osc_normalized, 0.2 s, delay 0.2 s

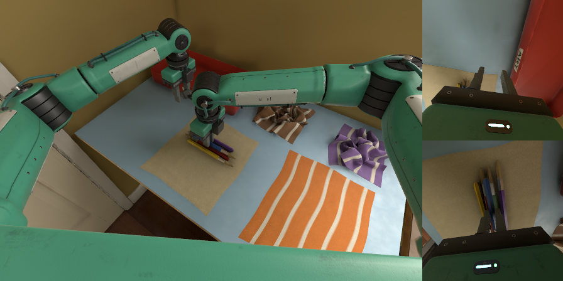R 515 42 35, 1 0 -100, 85 -52 1, 13. L 676 147 81, 0 1 -100, 85 -52 0, 40. Base. Head 4 54. Camera 129 6 575, 58 4 -81, 7 -100 0

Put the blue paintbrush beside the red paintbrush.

[0.000, -0.003, -0.003, 0.000, 0.000, 0.000, 0.50, 0.000, 0.000, 0.000, 0.000, 0.000, 0.000, 0.28, 0.000, 0.000, 0.000, 0.000, 0.000]
